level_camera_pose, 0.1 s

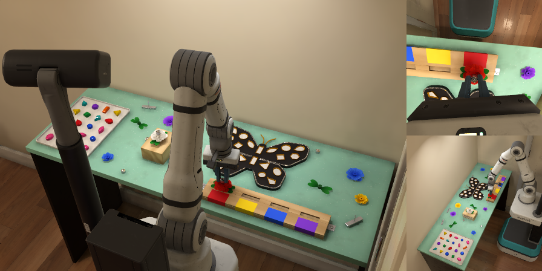R 0 1195 1140, 0 100 0, -96 1 27, 16. Base. Camera 1267, -4 66 75, 100 5 0
R500799535500600500404501527016 B500500500

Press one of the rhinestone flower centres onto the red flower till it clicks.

R500800535501600500404501527008
